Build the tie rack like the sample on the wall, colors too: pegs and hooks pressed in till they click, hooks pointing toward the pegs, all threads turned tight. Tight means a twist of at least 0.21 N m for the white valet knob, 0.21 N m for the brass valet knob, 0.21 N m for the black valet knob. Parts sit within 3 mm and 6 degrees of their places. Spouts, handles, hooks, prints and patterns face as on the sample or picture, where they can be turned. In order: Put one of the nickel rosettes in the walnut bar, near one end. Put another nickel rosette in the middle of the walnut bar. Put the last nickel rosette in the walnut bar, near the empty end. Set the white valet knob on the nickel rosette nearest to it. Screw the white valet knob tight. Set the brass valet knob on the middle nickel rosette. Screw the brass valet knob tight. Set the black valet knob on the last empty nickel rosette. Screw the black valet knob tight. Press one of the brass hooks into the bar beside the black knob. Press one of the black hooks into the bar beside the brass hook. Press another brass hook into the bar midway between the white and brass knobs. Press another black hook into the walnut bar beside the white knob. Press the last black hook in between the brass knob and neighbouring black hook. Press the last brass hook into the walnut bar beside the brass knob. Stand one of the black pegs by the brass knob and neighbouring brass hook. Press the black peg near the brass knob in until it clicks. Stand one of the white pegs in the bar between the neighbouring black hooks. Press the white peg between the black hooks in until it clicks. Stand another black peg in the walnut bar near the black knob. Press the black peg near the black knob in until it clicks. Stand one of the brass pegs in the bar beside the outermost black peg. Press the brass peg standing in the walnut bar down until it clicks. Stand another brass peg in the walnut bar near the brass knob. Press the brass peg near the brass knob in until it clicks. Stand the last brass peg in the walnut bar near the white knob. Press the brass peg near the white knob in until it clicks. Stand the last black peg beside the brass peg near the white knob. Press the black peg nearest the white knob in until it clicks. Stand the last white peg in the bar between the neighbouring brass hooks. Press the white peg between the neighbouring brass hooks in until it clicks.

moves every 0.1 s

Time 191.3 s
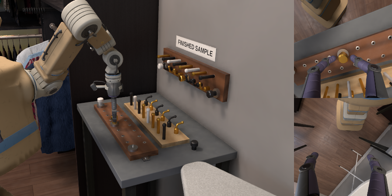C521 R408580382500600500559500581126t500426646i500574647e351516375 L467626526500600500478500598036t500527646i500474647e449528480

L499498500500447500500e499500500
L499498500500447500500t500495500i500505500
L498498500500447500500
L498499500500451500500t500495500i500505500e500500500
L499499500500470500500t500495500i500505500
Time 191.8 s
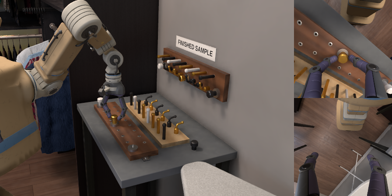C521 R408580382500600500559500581126t500426646i500574647e351517375 L467626526500600500407500537027t500522646i500478647e449528480

L499498500500493500500t500495500i500505500
L499498499500507500500t500500499i500505500
L499498499500516499500t500491496i500513495
L499499500500531499500t500474488i500535481
L498499500500546500500t500460476i500550461
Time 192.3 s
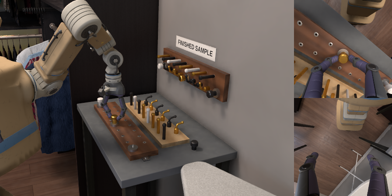C521 R408580382500600500559500581126t500426646i500574647e351517375 L467626526501600500415500553022t500520646i500482646e449528480

L498498500500552500500t500458473i500553456e499499500
L499498500500553500500i500553456
L499497500500553500500
L499497500500553500500e499499499
L499497500500553500500
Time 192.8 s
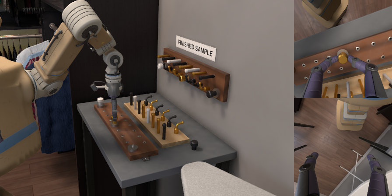C521 R408580382500600500559500581126t500426646i500574647e351517375 L467627526500600500496500600020t500518645i500482646e449528480

L499497500500553500500
L499497499500553499500e499500498
L499497499500552499500
L499497500500553500500
L499497500500552500500e499499499
